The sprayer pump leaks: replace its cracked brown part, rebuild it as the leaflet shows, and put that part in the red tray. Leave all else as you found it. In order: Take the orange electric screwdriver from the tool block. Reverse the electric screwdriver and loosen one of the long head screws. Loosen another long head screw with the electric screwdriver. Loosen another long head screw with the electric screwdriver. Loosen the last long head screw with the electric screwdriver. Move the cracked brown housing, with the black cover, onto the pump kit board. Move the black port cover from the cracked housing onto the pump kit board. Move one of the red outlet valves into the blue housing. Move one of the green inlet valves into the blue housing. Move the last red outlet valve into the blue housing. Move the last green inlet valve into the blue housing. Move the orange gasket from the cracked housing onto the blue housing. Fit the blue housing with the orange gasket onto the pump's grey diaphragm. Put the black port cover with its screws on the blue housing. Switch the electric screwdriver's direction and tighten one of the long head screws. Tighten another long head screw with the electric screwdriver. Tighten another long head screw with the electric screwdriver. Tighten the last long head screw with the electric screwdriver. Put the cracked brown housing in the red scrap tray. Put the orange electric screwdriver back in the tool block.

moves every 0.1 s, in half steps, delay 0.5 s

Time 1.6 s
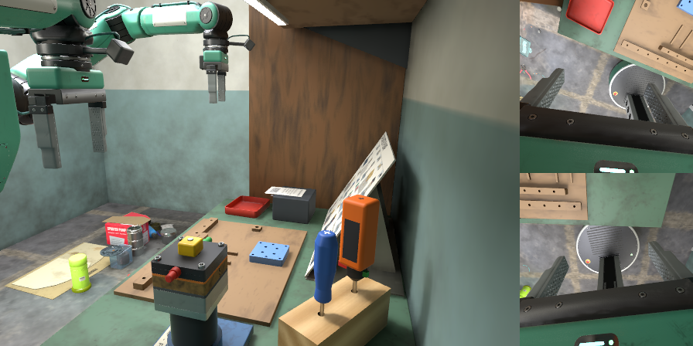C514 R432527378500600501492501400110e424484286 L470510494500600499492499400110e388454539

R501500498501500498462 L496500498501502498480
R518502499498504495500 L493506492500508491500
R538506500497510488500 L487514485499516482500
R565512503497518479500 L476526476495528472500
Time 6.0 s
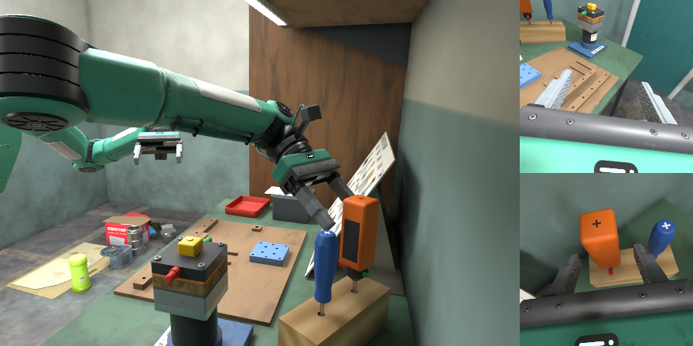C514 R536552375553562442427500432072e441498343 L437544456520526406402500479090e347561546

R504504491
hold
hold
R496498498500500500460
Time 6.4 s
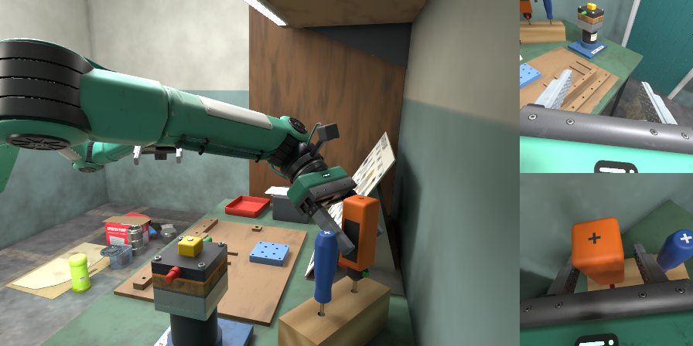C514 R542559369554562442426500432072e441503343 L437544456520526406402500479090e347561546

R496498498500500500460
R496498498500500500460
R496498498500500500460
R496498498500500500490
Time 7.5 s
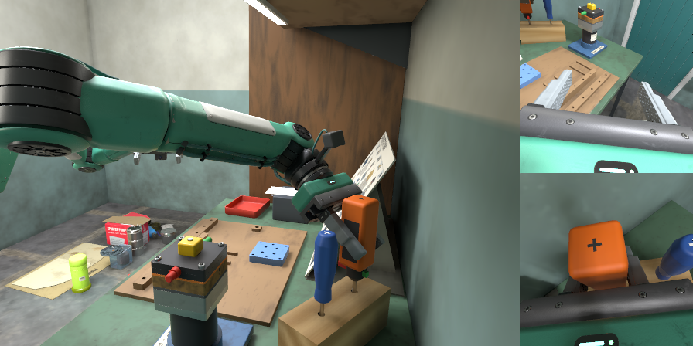C514 R543560368554561442427500432042e441505344 L437544456520526406402500479090e347561546

R496458498
R497434497
R495424498
R496422498
R494426499
R484434506500494500500
R472442514500486500500
R456448519500476500500
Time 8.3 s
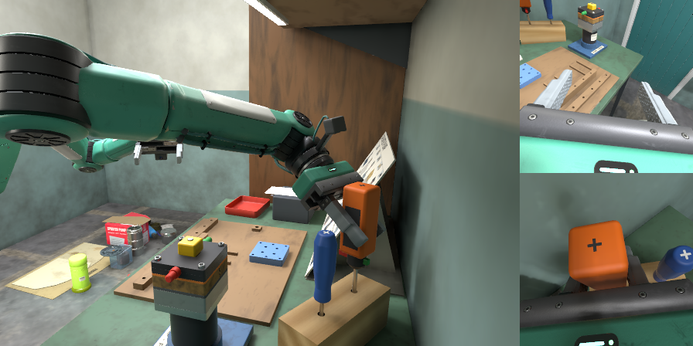C514 R543553368554561442427500432042e441501342 L437544456520526406402500479090e347561546

R445452523500470500500 L498496495
R436458526500466500500 L507490479
R429466525502466501500 L520484461
R428474522502466501500 L535476441
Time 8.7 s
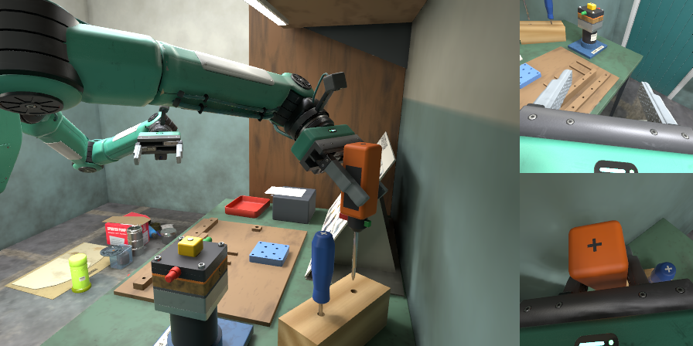C514 R542538369555561443428500431042e440492340 L437544456520526406402500479090e347561546

R427480520500466500500 L545470426
R426486517499466502500 L548464419e615514474
R423488515499466502500 L548460414e619534451
R420488512502466501500e476494436 L548458410e623528442
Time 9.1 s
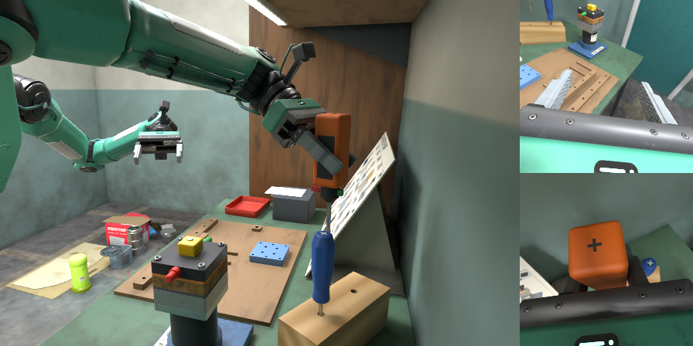C514 R531528374566561456444500417042e437480326 L438543455520526406402500479090e349560547

R418486507502466501500 L549458408
R417488499500464500500 L549460406
R418484496500464500500 L550464404
R423482491500466500500 L548468403
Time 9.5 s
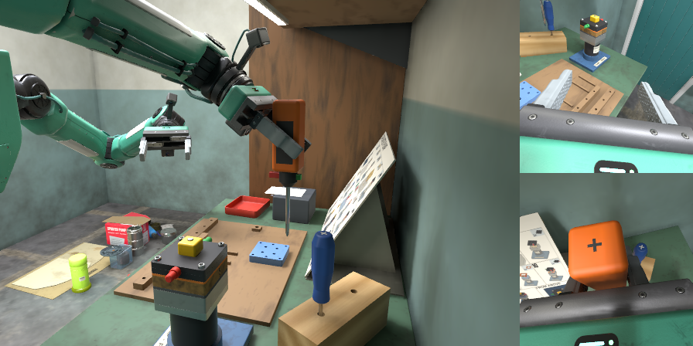C514 R516524379575561474467500405042e432473311 L447538440520527406402500480090e369559546

R430482486500468500500 L547470403
R445484486502474501500 L543478401
R461486489502482501500 L538488403
R478492495499490502500 L528500420
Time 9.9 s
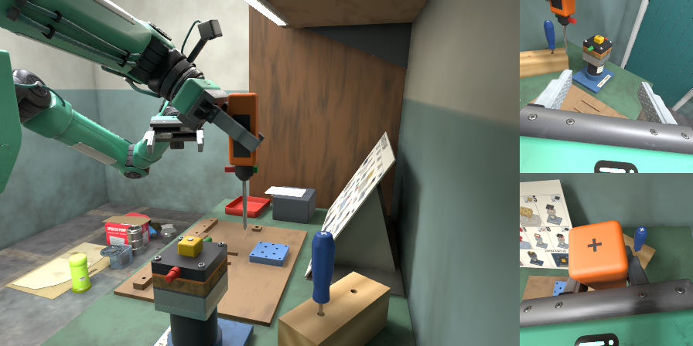C514 R499521381579561494493500400042e426471297 L459529421520526406402500480090e395563533

L515506443
R497496503500498500500 L504506471
L500502491
hold
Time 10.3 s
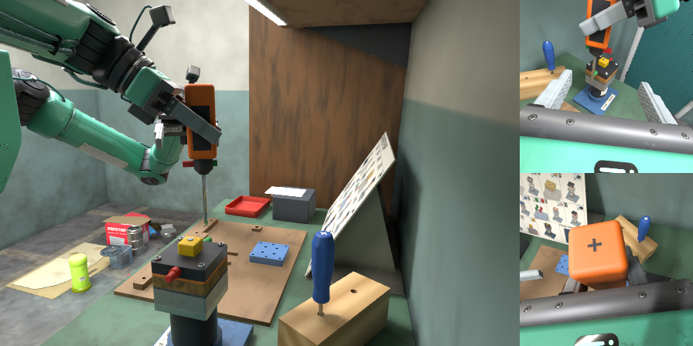C514 R484518378578561513516500401042e417471282 L469524400520526406402500480090e416563515

hold
hold
hold
R497498501
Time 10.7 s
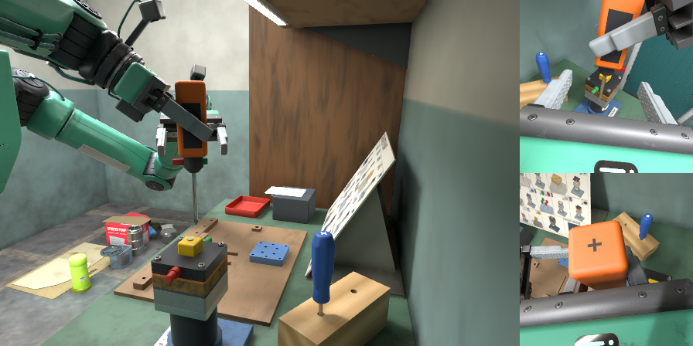C514 R482517377577561516521500402042e415471279 L474525387520527406402500480090e423564504

R497498503 L497496501
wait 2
L497498501
hold
L499500493
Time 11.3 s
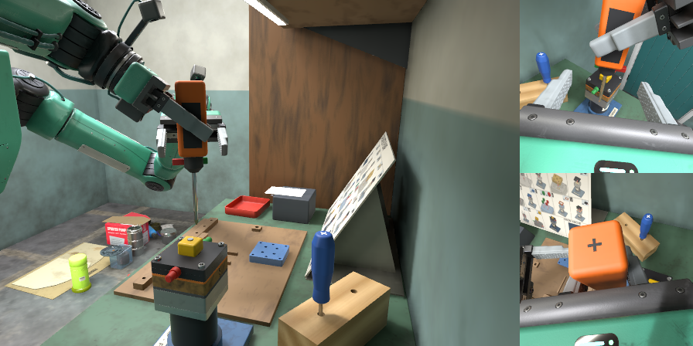C514 R482517377577561517521500402042e415471279 L474525387520526406402500479090e423564503

L507504475
L514508456
L516512441
L515512443
L516510465
L518504489
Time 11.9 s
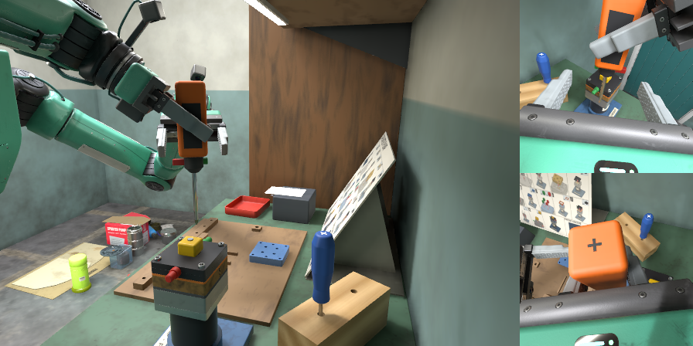C514 R482517378577561517521500402042e415471280 L474525386520526406402500479090e423564503

L521498503
L517498506
L509498504
L498496505
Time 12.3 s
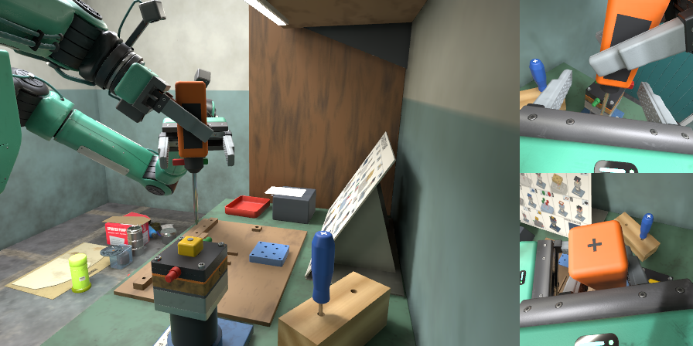C514 R482517377577561517521500402042e415471280 L478527375520526406402500480090e427564494

L487492514
L478490529
L475486546
L476484553
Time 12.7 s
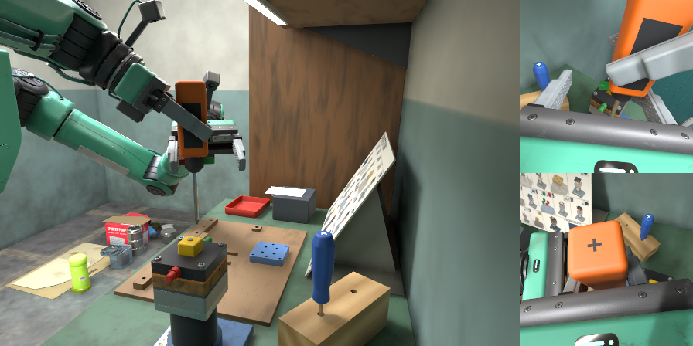C514 R482517378577561517521500402042e415471280 L482528374520526406402500479090e428564492

L480486544
L486490526
L492494512
hold
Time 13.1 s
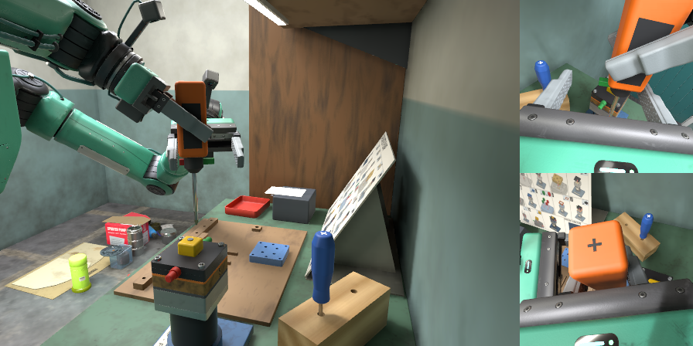C514 R482517377577561517521500402042e415471280 L481527377520526406402500479090e427564495

hold
R499480493500496500500 L495490496510500502500
R499464484500490500500 L492480494524498505500
R495450473500474500500 L485470489538498508500
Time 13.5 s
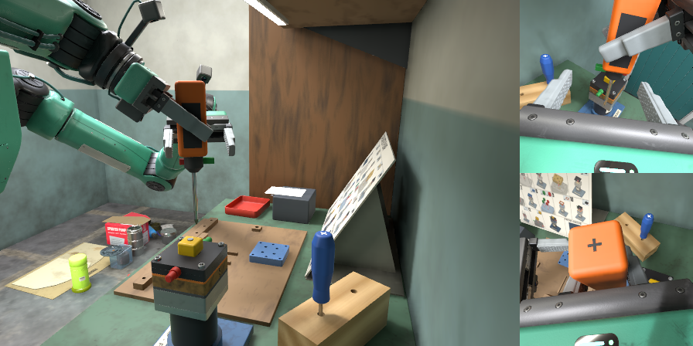C514 R482517378577561517521500402042e415471280 L477525386520526406402500479090e424563502

R488446468500460500500 L482462487550498512500
R475468462500452500500e436522429 L480454486556496512500
R466500463500452500500e440534433 L479450488558496513500
R476520476503468499500e462534454 L481448489556496512500
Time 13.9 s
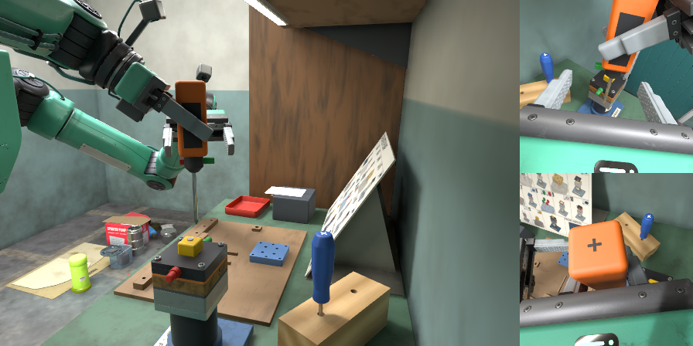C514 R482516377577561517522500402042e414471279 L477524387520529406402500479090e425561502

R488526492502484501500 L484448493551496512500
R494518504 L489458499542496510500
R496504505498498499500 L492472503530498507500
R497496503 L494484504
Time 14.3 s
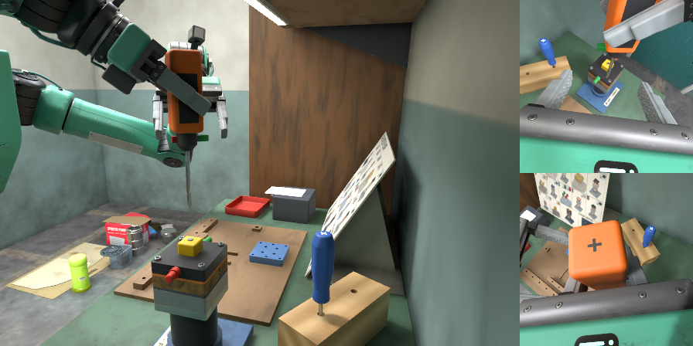C514 R480508371570562536546500411042e403472266 L473517384518560422403500477090e439540497

L497494503504500502500
hold
hold
hold
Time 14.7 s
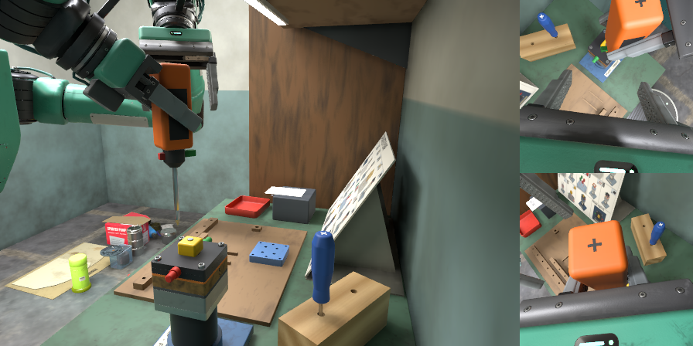C514 R477512367563561548560501420042e398478260 L470507382513586451403500474090e449515483

hold
R497496503 L497498503
R496496505
L497498503
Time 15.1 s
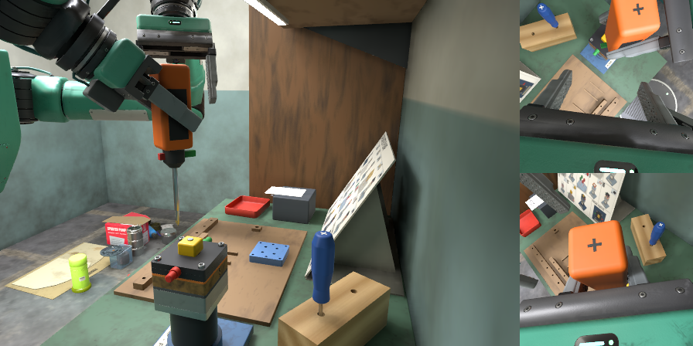C514 R477512367563561548560500420042e397478260 L470505382511589456404500474090e450511480

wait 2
R500510504
R504524506
R502526505
R498520504
R497514503
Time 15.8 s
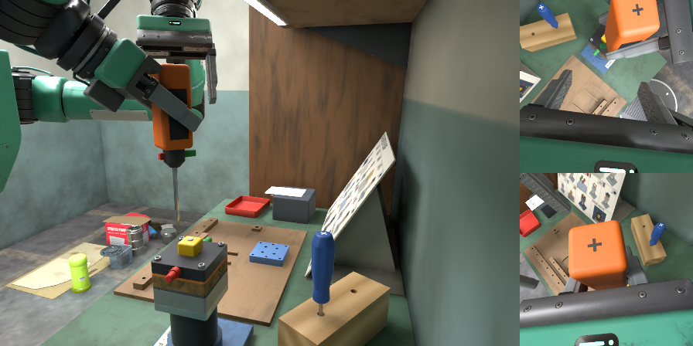C514 R477512368563561547560500420042e398478260 L470505382512589456404500474090e450511480

R497514501
R499514502
hold
hold
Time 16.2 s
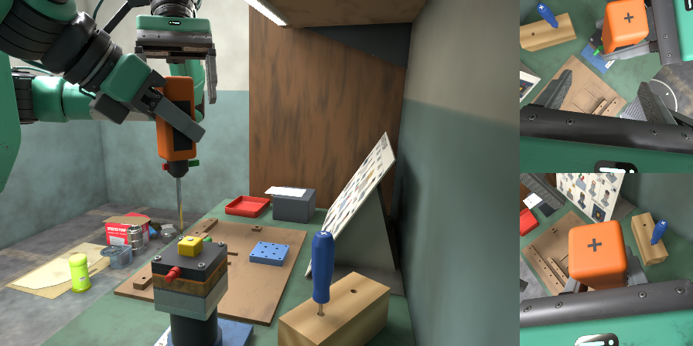C514 R478517368563561547560500420042e399480260 L470505382512589456404500474090e450511480

hold
hold
R499512502
hold
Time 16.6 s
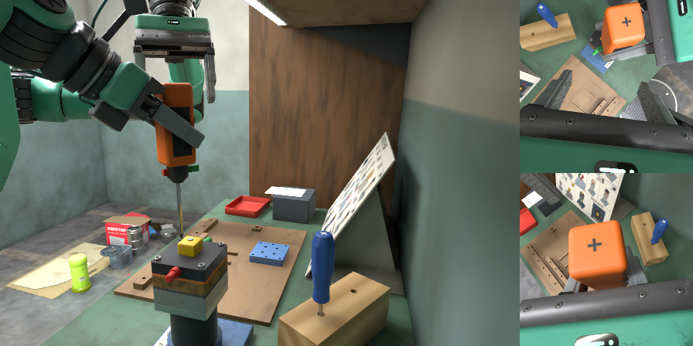C514 R477518368564560547560499420042e399481260 L469505382512589456403500474090e450511480

hold
hold
hold
R501512503
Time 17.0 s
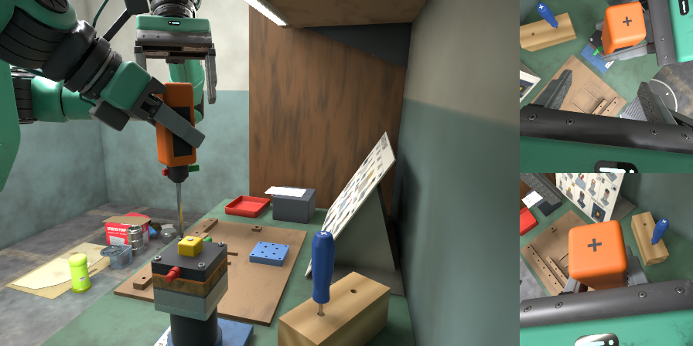C514 R477518369564561547560499420042e399480260 L470505382512589456404500474090e450511480

R501512503
hold
R499512502
R499512502
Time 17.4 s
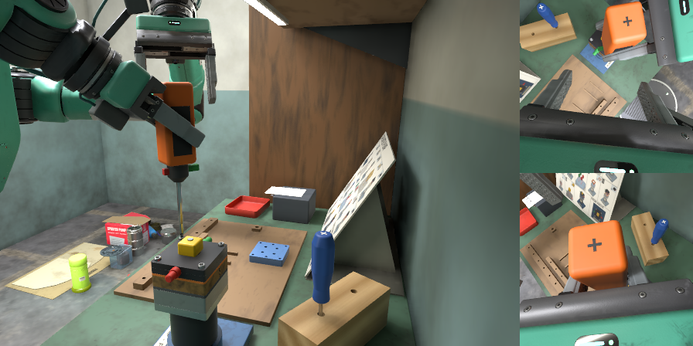C514 R477518369564561548560499420042e399480260 L470505382512589456404500474090e450511480

hold
hold
hold
R499512502
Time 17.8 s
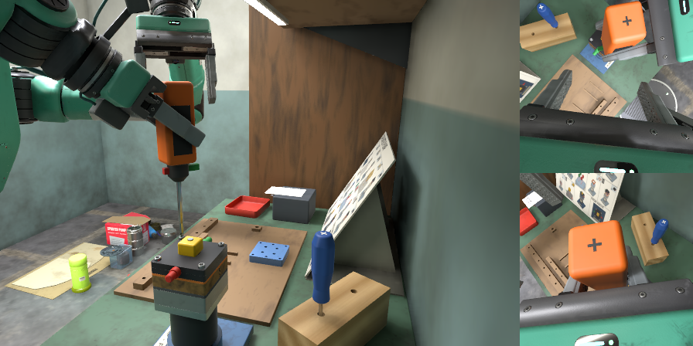C514 R477517369564561547560499420042e399480260 L470505382512589456404500474090e450511480

hold
hold
hold
hold
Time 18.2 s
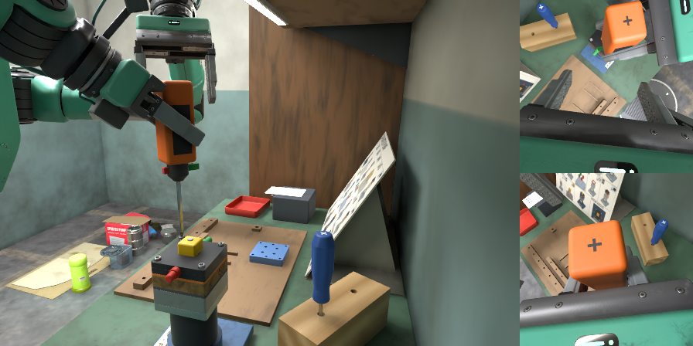C514 R477517369564561548560499420042e399480260 L470505382512589456404500474090e450511480

R501512503
hold
hold
R499512502
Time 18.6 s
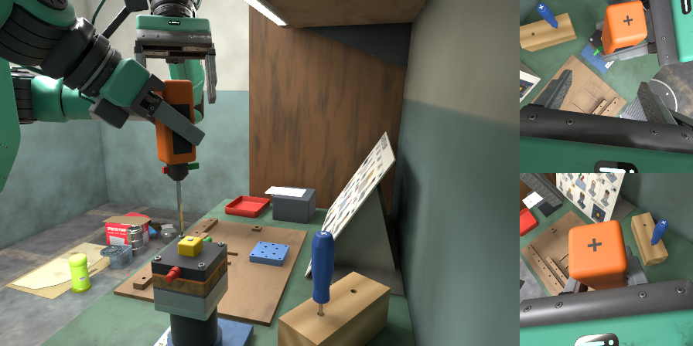C514 R477517369564561548560499420042e399480260 L470505382512589456404500474090e450511480

hold
hold
R499510502
hold
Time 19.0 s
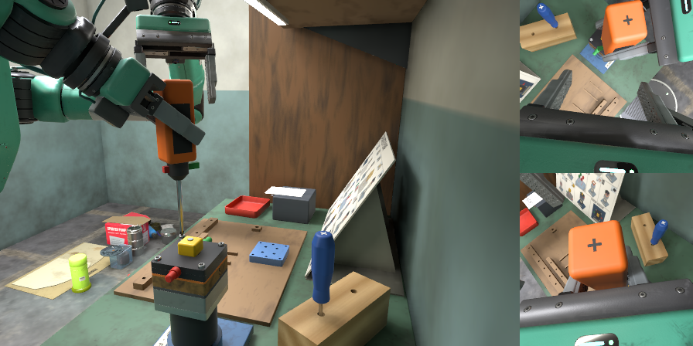C514 R477517369564561547560499420042e399480260 L470505382512589456404500474090e450511480

hold
hold
hold
R499512502
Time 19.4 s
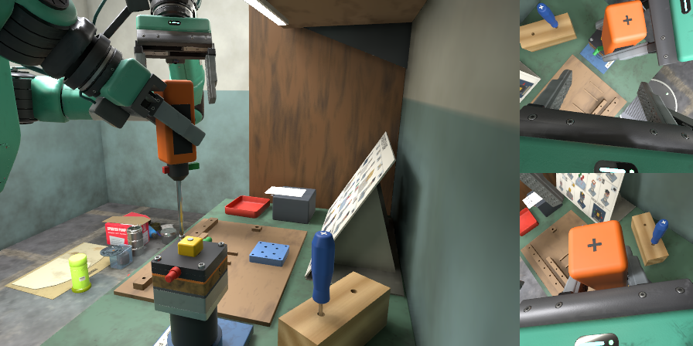C514 R478517369564561548560500420042e399480260 L470505382512589456404500474090e450511480

hold
hold
hold
hold
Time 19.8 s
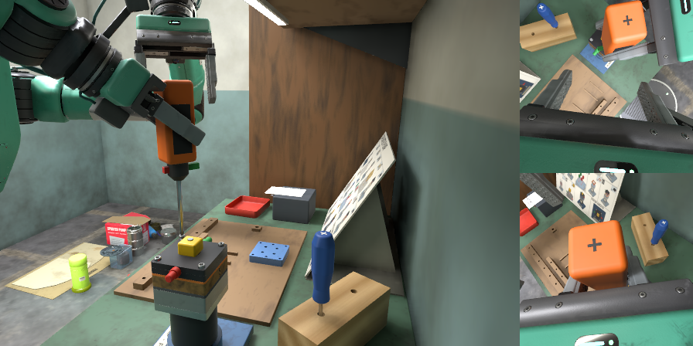C514 R477517369564561548560499420042e399480260 L470505382512589456404500474090e450511480

hold
hold
hold
hold
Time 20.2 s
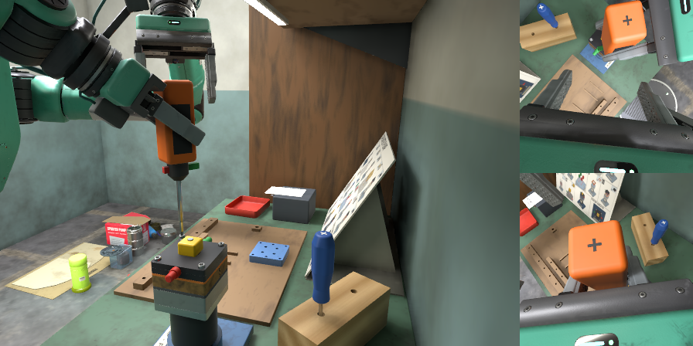C514 R477517369564561548560499420042e399480260 L470505382512589456404500474090e450511480

hold
hold
hold
hold
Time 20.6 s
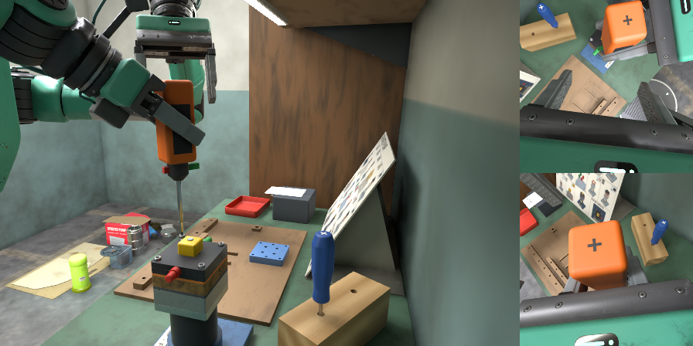C514 R477517369564561548560499420042e399480260 L470505382512589456404500474090e450511480

hold
hold
hold
hold
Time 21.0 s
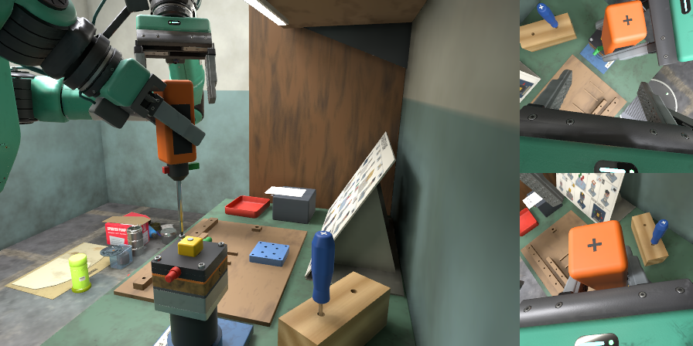C514 R477517369564561548560499420042e399480260 L470505382512589456404500474090e450511480

hold
hold
hold
hold
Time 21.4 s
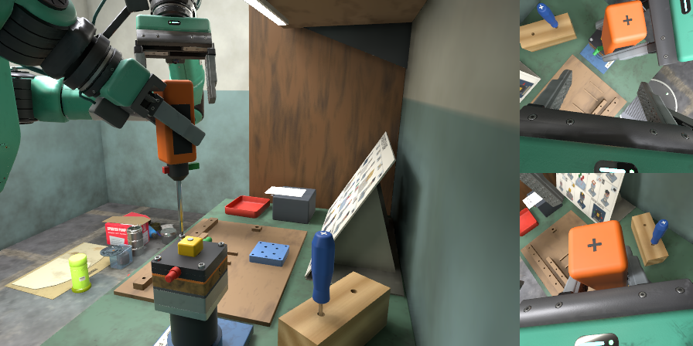C514 R477517369564561548560499420042e399480260 L470505382512589456404500474090e450511480

hold
hold
hold
hold
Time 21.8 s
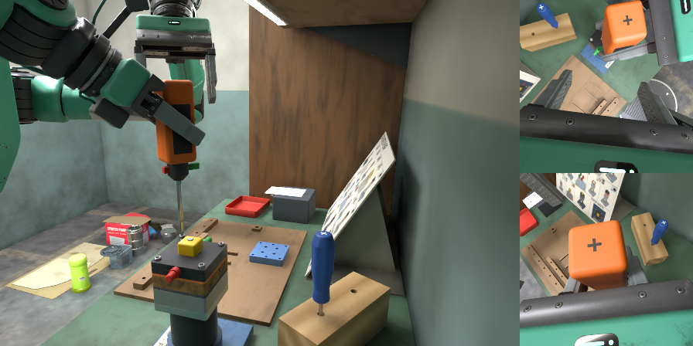C514 R477517369564561548560499420042e399480260 L470505382512589456404500474090e450511480

R499514502
hold
R499512502
hold
